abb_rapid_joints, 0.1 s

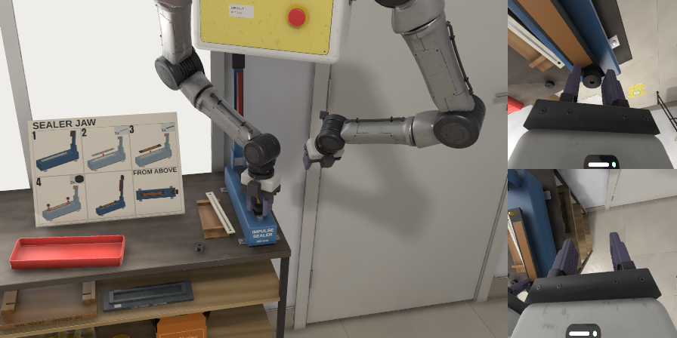R joints 12 34 -77 104 -13 -51 -120, 298 -79 172, 51 28 -81, 49 -87 0, 53. L joints 33 15 -123 96 22 -67 -79, 119 42 105, 0 0 -100, -24 -97 0, 36. Torso joints 693. Base. Camera -1198 -265 979, 85 21 -49, 26 -97 3
T_ROB_R: MoveAbsJ [11.7,33.8,-77.5,103.9,-12.5,-51.2,-120.3], vmax, fine, tool0;
T_ROB_R: g_MoveTo 52.6;
T_ROB_L: MoveAbsJ [33.5,15.2,-123.1,95.9,21.7,-66.5,-78.6], vmax, fine, tool0;
T_ROB_L: g_MoveTo 35.7;
Set_torso [693.0];
Set_base [0.0,0.0,0.0];

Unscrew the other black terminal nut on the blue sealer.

T_ROB_L: g_MoveTo 15.7;
